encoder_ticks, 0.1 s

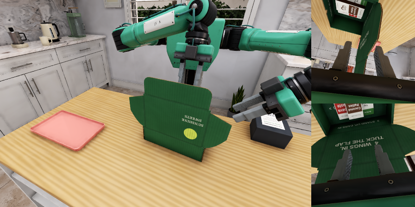R joints 93 4 -74 78 73 -103 77, 649 68 268, 27 -3 -96, 12 99 0, 41. L joints 97 41 -96 65 140 -79 -72, 717 225 233, -8 -71 -70, 100 -5 -7, 40. Torso joints 555. Base. Camera 1108 124 471, -79 -29 -53, -35 94 0
3110,2099,1210,2936,2883,871,2921,41,3153,2520,958,2789,3636,1152,1229,40,555,0,0,2048

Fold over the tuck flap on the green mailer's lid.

3187,2084,1188,2853,2942,880,2872,41,3131,2478,988,2727,3661,1136,1155,40,554,0,0,2048
